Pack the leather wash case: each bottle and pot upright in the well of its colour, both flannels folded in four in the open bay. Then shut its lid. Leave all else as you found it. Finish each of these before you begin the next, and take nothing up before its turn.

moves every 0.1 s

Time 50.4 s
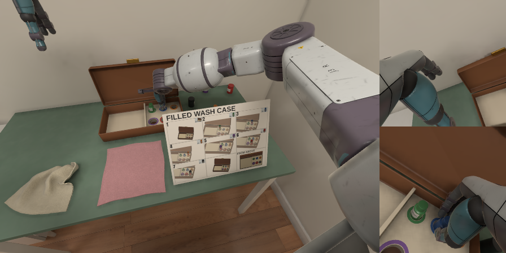C548 R464645426500600502478498598024t521535652i530579655m506581654e569544359 L393543386500600499538500408119t522514652i530370654m506370654e372559278 E477548

R500500499i500508500
Rt501497501i500505500
hold
hold
R500489500t500496500i500504500m500504501
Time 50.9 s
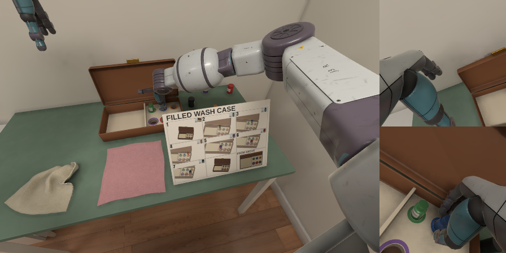C548 R464645426500600502478498598036t521530653i530586655m506586654e569544359 L393543386500600499538500408119t522514652i530370654m506370654e372559278 E477548

R500476500
R502460501e509477500
R506454499500499500500m500501500e514473499
R517458500500494500500e526475496
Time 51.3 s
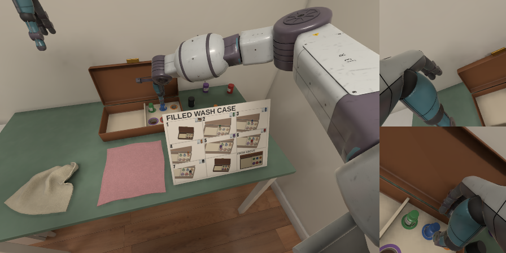C548 R465631426499600503478497597043t521526653i530590655m506590655e573536358 L393543386500600499538500408119t522514652i530370654m506370654e372559278 E477548

R529471499499489500500e538482493
R541485500499484500500e550489489
R548496500499481500500e553495487
R551500500499480500500e554497484
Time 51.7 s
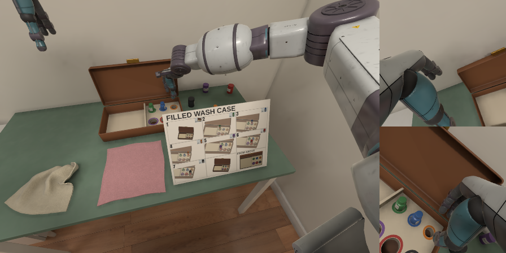C548 R482623426500600503456498590043t521526653i530590655m506590655e590531354 L393543386500600500538500408119t522514652i530370654m506370654e372559278 E477548

R552500499499480501500e552498482
R551499499499480501500e548497481
R551500499500480501500e543498481
R552501500499480500500
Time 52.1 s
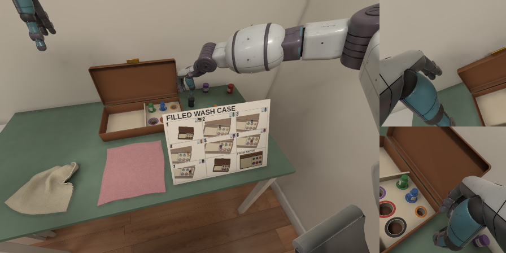C548 R499623425499600502435497576043t521526653i530590655m506590655e610530347 L393543386500600500538500408119t522514652i530370654m506370654e372559278 E477548

R552500501499480500500
R552500500499480501500
R551501499499480501500
R552501500499480501500e529516481
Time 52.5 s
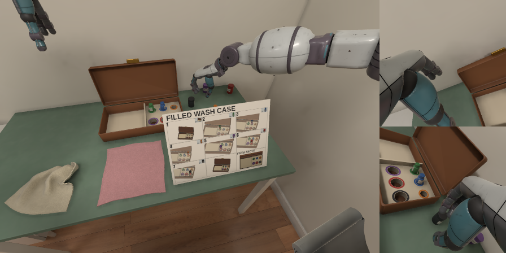C548 R523623425498600502415497553043t521526653i530590655m506590655e624534339 L393543386500600500538500408119t522514652i530370654m506370654e372559278 E477548

R550501500499480500500e523515484
R546504500499482500500e518513486
R538508500499485500500e511513491
R524515501499491500500e504510496
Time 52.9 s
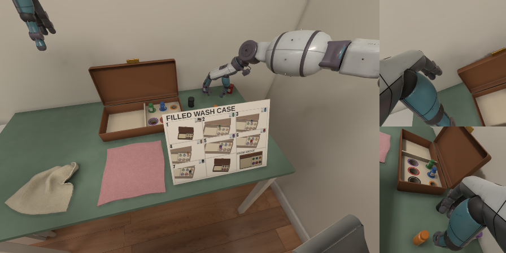C548 R539625425498600502405497532043t521526653i530590655m506590655e632540333 L393542386500600500538500408119t522514652i530370654m506370654e372559278 E477548

R512521500499496500500e499509501
R503516500
hold
hold
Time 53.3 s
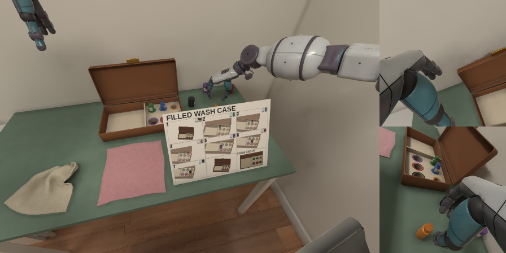C548 R541630424497600501405497530043t521526653i530590655m506590655e632542333 L393542386500600499538500408119t522514652i530370654m506370654e372559278 E477548

hold
hold
R500510495
R500520490
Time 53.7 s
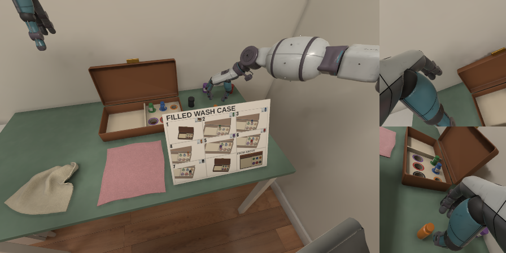C548 R541630424498600501405497531043t521526653i530590655m506590655e632542333 L393542386500600500538500408119t522514652i530370654m506370654e372559278 E477548

R500529489
R500529492
R500528496
R500524499
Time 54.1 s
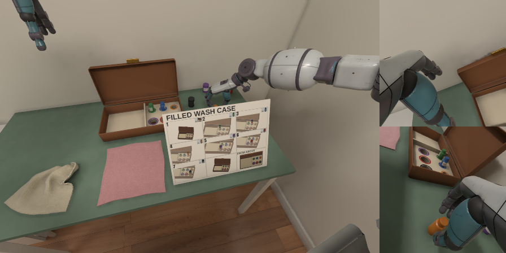C548 R541643421498600501405498531043t521526653i530590655m506590655e632546332 L393542386500600499538500408119t522514652i530370654m506370654e372559278 E477548

R500515500e497503501
hold
hold
hold
